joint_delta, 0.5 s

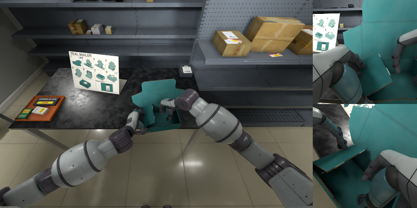R joints 43 35 -43 112 40 -71 20, 597 -59 812, -14 7 -99, 85 52 -9, 45, tips 21 30 153, 30 87 155, 5 105 160. L joints 28 44 -51 126 -12 -59 99, 550 74 812, 32 -45 -83, -93 -33 -18, 104, tips 21 4 154, 31 -121 154, 9 -119 153. Torso joints 510. Base. Head 0 52. Camera 167 0 1474, 62 0 -78, 0 -100 0

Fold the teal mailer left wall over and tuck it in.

R507481553534548438610490t500500500i500500500m500482495 L515499493483552500486487t500500500i497506501m497499501 B500500500
